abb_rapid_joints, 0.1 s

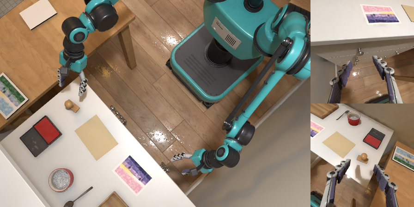R joints 7 44 107 20 59 146, 827 -207 938, 55 22 -81, 36 -93 0, 74. L joints 20 48 140 29 65 157, 712 307 773, 55 -27 -79, -2 -95 31, 66. Torso joints 44. Camera 754 186 1933, -12 -13 -98, -74 67 0
T_ROB_R: MoveAbsJ [7.4,44.2,107.3,19.7,58.8,145.7], vmax, fine, tool0;
T_ROB_R: g_MoveTo 73.8;
T_ROB_L: MoveAbsJ [20.1,48.0,139.7,29.2,65.0,157.4], vmax, fine, tool0;
T_ROB_L: g_MoveTo 65.5;
Set_torso [44.4];

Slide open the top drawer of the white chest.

T_ROB_R: MoveAbsJ [6.7,49.5,107.3,18.9,58.3,146.6], vmax, fine, tool0;
T_ROB_L: MoveAbsJ [18.7,52.4,140.2,27.9,64.2,160.0], vmax, fine, tool0;
